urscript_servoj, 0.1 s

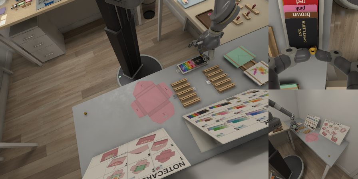R joints -50 78 -52 109 74 59 147, 537 46 840, 0 0 -100, -79 62 0, 8, tips 0 -17 158, 30 104 172, 0 14 160, -30 107 171. Torso joints 925. Base. Camera 562 -574 1516, -35 26 -90, 81 57 -16
servoj([-0.8670, 1.3643, -0.9095, 1.9028, 1.2954, 1.0373, 2.5642])
rq_move(242)
set_thumb([0.000, -0.017, 0.158])
set_index([0.030, 0.104, 0.172])
set_middle([0.000, 0.014, 0.160])
set_ring([-0.030, 0.107, 0.171])
set_torso([0.925])
set_base([0.000, 0.000, 0.0000])

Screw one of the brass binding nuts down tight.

servoj([-0.8145, 1.3088, -0.8479, 1.9064, 1.2750, 0.9602, 2.3749])
rq_move(237)
set_thumb([0.000, -0.019, 0.158])
set_middle([0.000, 0.016, 0.160])
set_ring([-0.030, 0.108, 0.171])
set_torso([0.924])
set_base([0.000, 0.000, -0.0005])
